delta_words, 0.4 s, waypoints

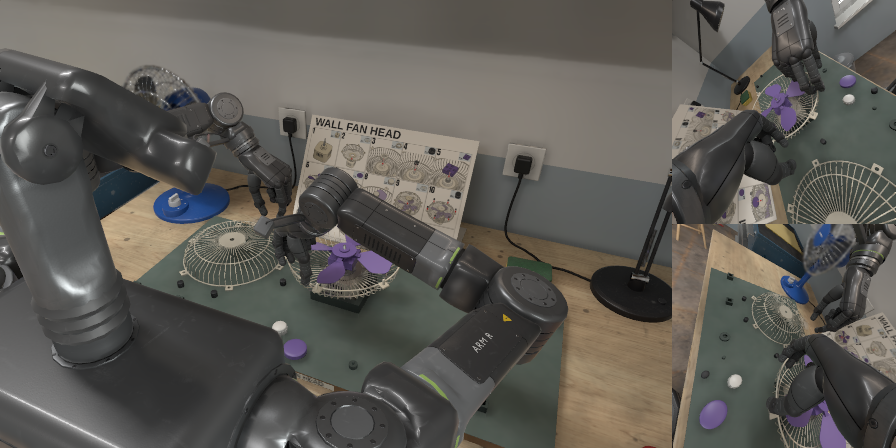R -80 560 704, 0 100 0, -54 0 84, 55, tips 15 8 124, 24 79 126, 6 77 125, -9 40 65, -22 39 59. L -139 542 867, 0 100 -1, -91 1 42, 11, tips 15 -28 124, 15 -66 126, 6 -44 74, -10 -40 66, -22 -39 59. Base. Camera 714, 0 55 83, 100 1 0

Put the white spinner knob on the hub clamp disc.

R left 35 down 63 near 30 tipnear 1 ccw 22 close 14t500509500i500495500m500496499r500501500l500500500 L right 0 close 1t500500500i500501500m500500500r500500499l500500500 B500500500
